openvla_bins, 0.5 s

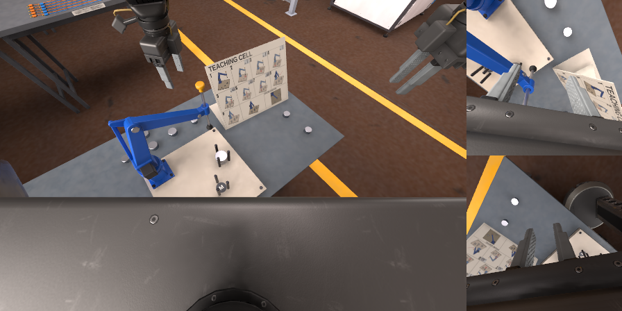R 390 -168 360, 0 43 90, -4 90 -43, 28. L -181 -248 481, 0 43 90, 23 -88 42, 71. Base. Head 0 64. Camera 654, 0 -43 -90

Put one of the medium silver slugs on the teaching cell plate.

128 128 128 128 128 128 66 71 152 185 127 108 87 165 128 128 128 128 128
